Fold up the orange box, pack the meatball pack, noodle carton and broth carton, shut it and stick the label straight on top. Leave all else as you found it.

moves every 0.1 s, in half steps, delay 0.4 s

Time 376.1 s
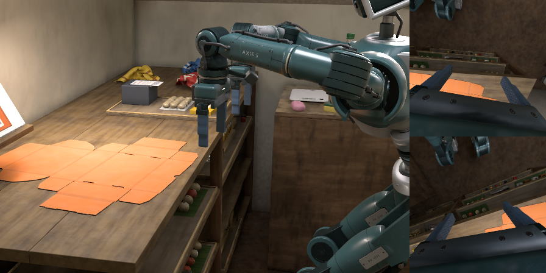C517 R525604662501600500466500406110e563559726 L503596563500600500466500406110e565550523

hold
R500494500 L500494500
R500480500e500482500 L500480500e500482500
R500464500e500464500 L500464500e500464500
R500452500e500452500 L500452500e500452500
R500448500e500450498 L500448500e500450502
R500452500e500454498 L500452500e500454500
R500458500e500458500 L500458500e500458500
R500470500e500464502 L500470500e500464498
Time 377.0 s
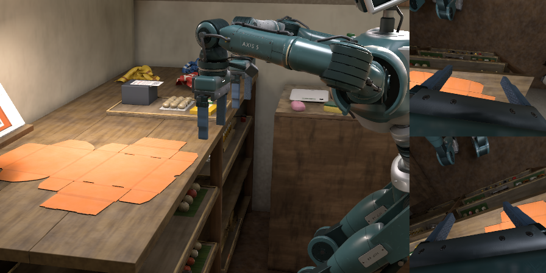C517 R525599662501600500466500406110e563555726 L503590563500600500466500406110e565546523

L500486500
R500498500
hold
hold
hold
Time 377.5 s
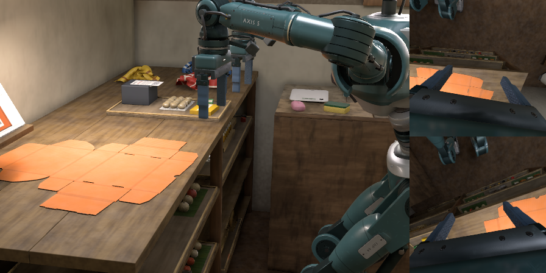C517 R525588662501600500466500406110e563543726 L503579563500600500466500406110e566534523

R513492453469518489500
R523480413440538479500
R518464418431550473500
R506450444433556472500
R494438473436560468500
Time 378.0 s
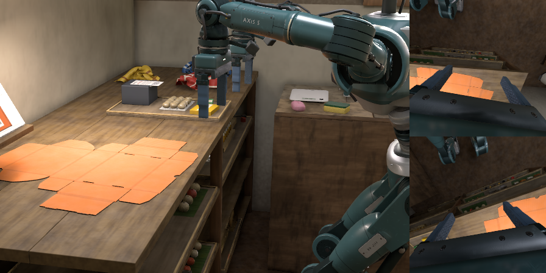C517 R525588661501600498465498406110e563543726 L503580563500600500466500406110e566534523

R483428493438562466500
R472422514441562465500
R463418531441560465500
R456418550443560463500
R452416566443560463500
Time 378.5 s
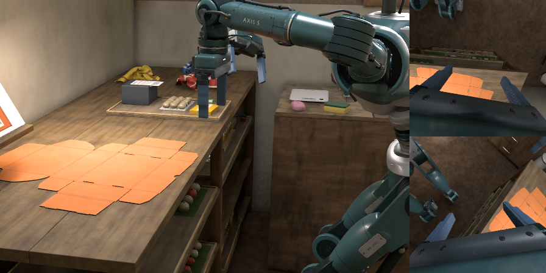C517 R527576645507579439421467448110e566555734 L503580563500600500466500406110e566534523

R450416579441560463500
R448420591441558463500
R448426605441558463500
R452432616439556464500e567502553
R457436627437554464500
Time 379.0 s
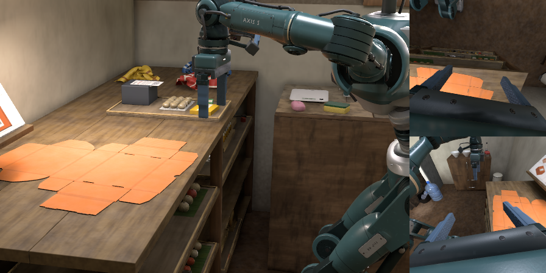C517 R516554657481538409402487515110e577565749 L503580563500600500466500406110e566534523

R457444635435554464500
R463456636435552464500
R470466635434548466500
R478478608445536474500
R484490580456528481500
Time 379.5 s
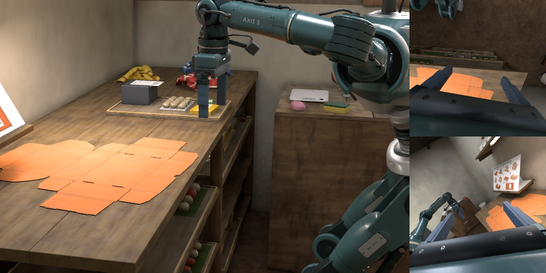C517 R503535688441501419426539555110e594567763 L503580563500600500466500406110e566533523

R486496565464524482500
R489496561466522483500
R489500559464520482500
R489506557462520482500
R489510557464520482500e521436493
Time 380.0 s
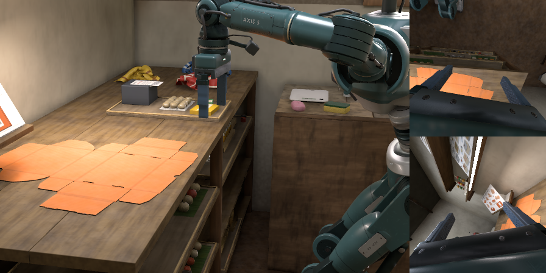C517 R497529717415486450460580545110e610559772 L503580563500600500466500406110e566533523

R488512555464520482500
R485526562451524474500
R483536572436532468500
R489552575429538463500
R495568572427538461500
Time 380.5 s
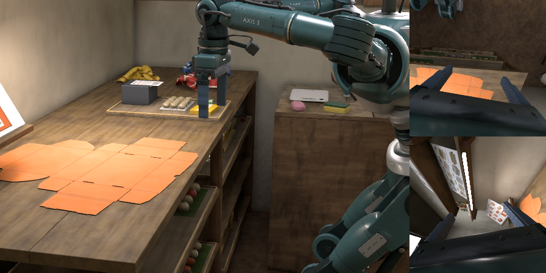C517 R494529732405486471480596521110e618539772 L503580563500600500466500406110e565533523

R505576561429538461500
R513578550437536462500
R520576539443536463500e494456473
R527580532445536463500e496478485
R537584524445536463500e497492493
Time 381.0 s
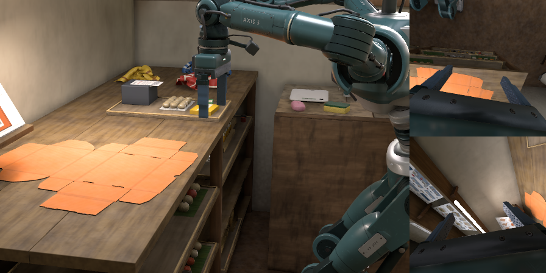C517 R492542751400508504506593464110e619524767 L503580563500600500466500406110e566533523

R550590516443538459500e500504502
R564596506440542453500e502526516
R580596492441546447500e502548529
R594592482446546443500e501558531
R609582472451546438500e500558526
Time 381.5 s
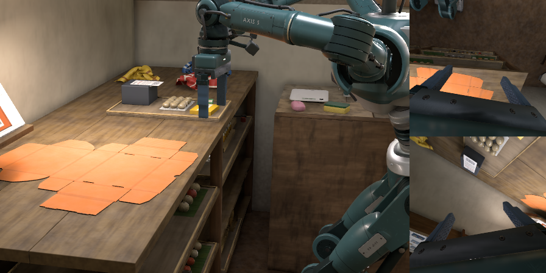C517 R500563761414547522511558419110e618516762 L503580563500600500466500406110e566534523

R621568464453546434500e499554522
R632550457458546429500e498530512
R634532456466542430500
R592514469479526452500
R538504488491510478500
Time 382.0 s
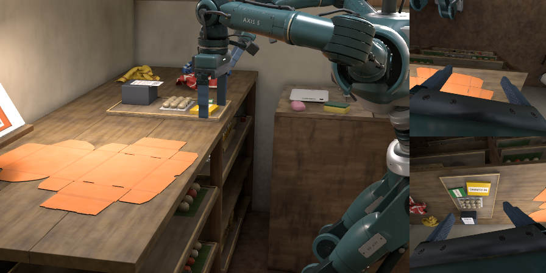C517 R524586756459590515488511401110e619527768 L503580563500600500466500406110e566534523

hold
hold
hold
hold
hold
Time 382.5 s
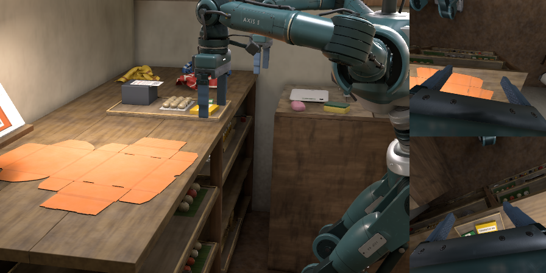C517 R547592749500600500466500406110e619531770 L503580563500600500466500406110e566533523

L500500498
L501504496502498500500
L503508492504494499500
L503510490504492499500e507512493
L503512490504492499500e509510493
L505516491506490499500e509518491
L505520493509490497500
L503524494509490497500
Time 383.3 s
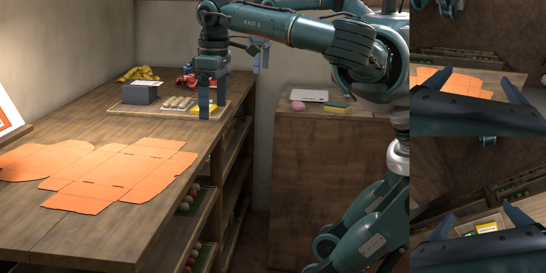C517 R547592749500600500466500406110e619531770 L503581563501600502468502405110e566536522

L502528498509490497500
L503532505511490496500e499540494
L502532512511490494500e497542495
L499534520511492496500e490546497
L498534530511494496500
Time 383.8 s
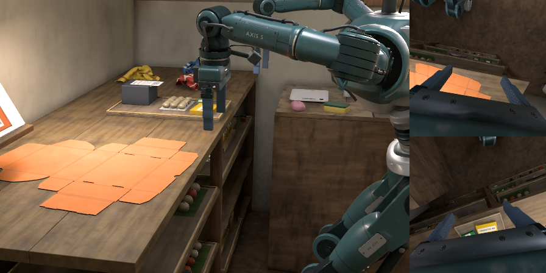C517 R547592749500600500466500406110e619531770 L504585560502600508476508403110e568542519

L494530538511498496500
Re500500500 L493530545509500493500e470544512
L490524553507502495500e463540517
L489518561505504497500e458532522
L490516563503506496500e458524524
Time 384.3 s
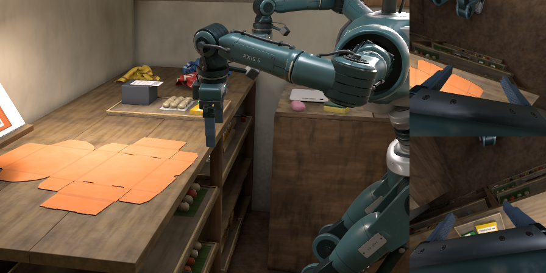C517 R547592749500600500466500406110e619531770 L504594564505598518484519403110e566553519

L488510565502508498500e455514528
L486502565500508500500e453510531
L488496563496508501500e453500533
L489494559493510503500e454492534
L490490555491510505500e456484534
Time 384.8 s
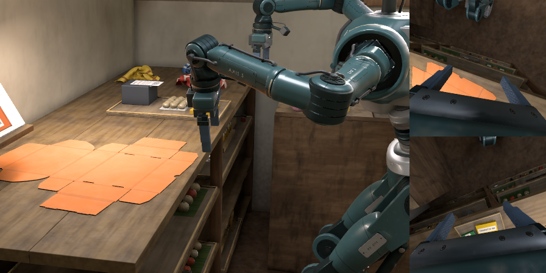C517 R547592749500600500466500406110e619531770 L502600579510597524483525405110e557563524

L491486549491508505500e461480533
L491484543489508506500e465476531
L490482537489508508500e467472531
L491482531489506508500e472472526
Re502500500 L492484525489504508500e478472525
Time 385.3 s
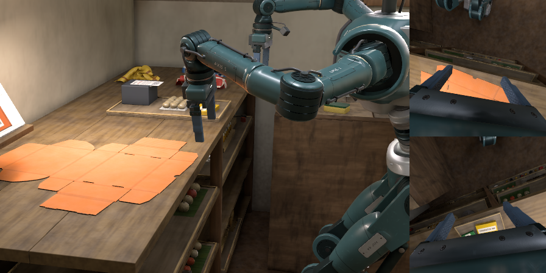C517 R547592749500600500466500406110e619531770 L499599595511598518475521405110e544562533

L493484521489504506500e483472522
L493484517491502507500e485476520
L494488511493502505500e490480515
L497492508493502505500e492486511
L497492506e495486509
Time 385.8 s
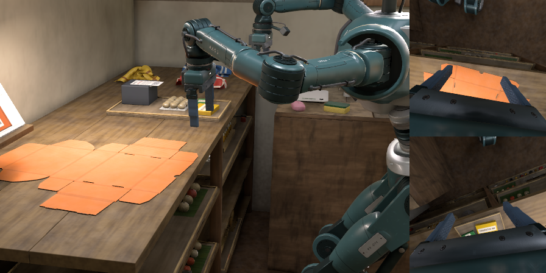C517 R547592749500600500466500406110e619531770 L497595604505600507468508406110e536555540

L499496504498500502500
hold
hold
hold
B502501501
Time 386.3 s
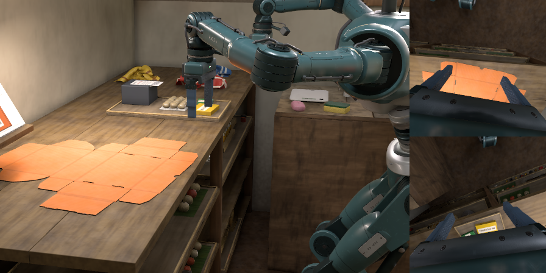C517 R547592749500600500466500406110e619531770 L496592607500600500466500406110e534550544

B511503506
B525508514
B540512523
B549516528
B552517530
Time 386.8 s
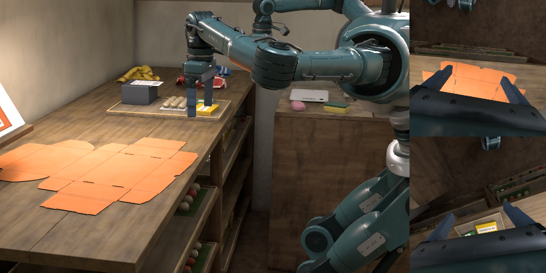C517 R546592749500600500467500406110e619531770 L495591607500600500466500406110e534550544

B549516528
B540512523
R502500500 B527508515
B511503506
hold
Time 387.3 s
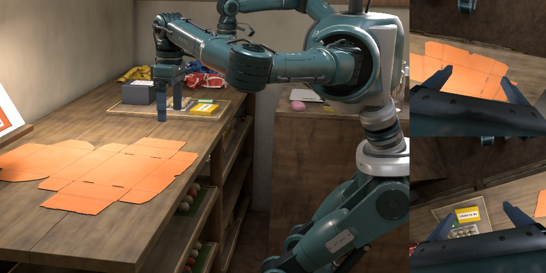C517 R512592741500600500475500403110e587531769 L475592596500600500475500403110e520550537

hold
hold
hold
hold
hold
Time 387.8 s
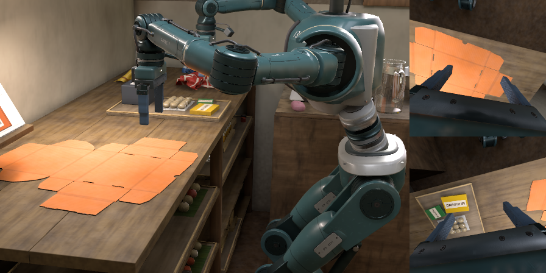C517 R499592737500600500479500402110e567531767 L467591591500600500479500402110e512550533

R477518454500504500460 L467514465501502504460
R451536410500506500460 L432528429503504509460
R438544386500506498460e400486440 L417538409503506509460
R438542388500508500460e403492433 L418538411503506509460
R442546390500508502460e406502427 L420536413502506510460
R443552392500508502460e410514424 L418536413502506510460
